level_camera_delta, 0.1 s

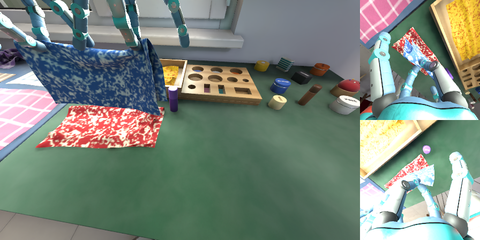R -68 58 211, 2 100 4, 7 4 -100, 0, tips 0 -7 125, 75 0 121, 0 2 120, -83 0 119. L -231 61 229, 0 100 3, -7 -3 100, 0, tips 0 5 124, 75 0 122, 0 -7 123, -75 0 122. Base. Head -8 48. Camera 1006, 0 74 67, 100 0 0

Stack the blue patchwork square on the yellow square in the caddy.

R490500508502499501501t500537465i500500500m500464459r498500498 L490499507501500500500t500465465i501500500m500542450r500500499
